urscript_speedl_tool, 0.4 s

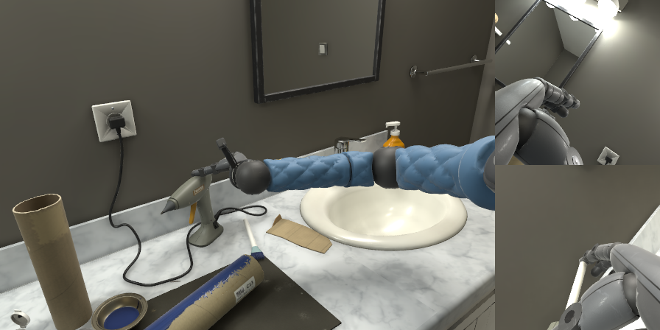R -102 348 826, -76 42 49, 53 -4 85, 96, tips 41 -18 118, 30 116 116, 6 114 118, -19 116 116. L -141 113 124, 13 3 99, 89 43 -13, 96, tips 17 13 122, 29 -106 124, 6 -107 125, -18 -107 121. Camera 515, -2 37 93, 100 5 0

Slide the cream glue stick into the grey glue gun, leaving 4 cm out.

speedl(in_tool([-0.002, -0.012, -0.007, 0.00, 0.01, -0.03]), a=5) # right
rq_move(0) # right
set_thumb([0.000, 0.000, 0.000]) # right
set_index([0.000, 0.000, 0.000]) # right
set_middle([0.000, 0.000, 0.000]) # right
set_ring([0.000, 0.000, 0.000]) # right
speedl(in_tool([0.000, 0.000, 0.001, 0.00, 0.00, 0.00]), a=5) # left
rq_move(0) # left
set_thumb([0.000, 0.000, 0.000]) # left
set_index([0.000, 0.000, 0.000]) # left
set_middle([0.000, 0.000, 0.000]) # left
set_ring([0.000, 0.000, 0.000]) # left
